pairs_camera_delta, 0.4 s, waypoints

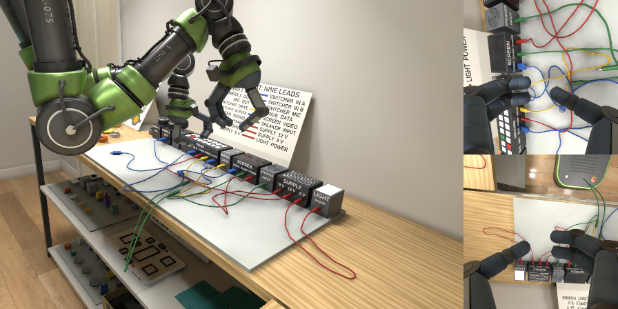R 4 -53 677, -9 94 33, -81 -26 52, 25, tips 0 -22 130, 12 20 131, -12 21 131. L -96 -38 997, 44 81 39, -74 57 -36, 23, tips 0 20 128, 12 -20 130, -12 -20 130. Base. Camera 447, 7 -94 -33

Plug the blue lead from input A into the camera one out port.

R: position x=-1 y=-1 z=+0 grip=-1 thumb thumb_x=+0 thumb_y=+0 thumb_z=+0 index index_x=+0 index_y=+0 index_z=+0 middle middle_x=+0 middle_y=+0 middle_z=+0 | L: position x=-54 y=+28 z=+69 rotation rx=+2.4 ry=+0.1 rz=+6.1 grip=+2 thumb thumb_x=+0 thumb_y=+2 thumb_z=+1 index index_x=+0 index_y=+0 index_z=+1 middle middle_x=+0 middle_y=-1 middle_z=+1 | base forward=+0 left=+0 turn_left=+0.0
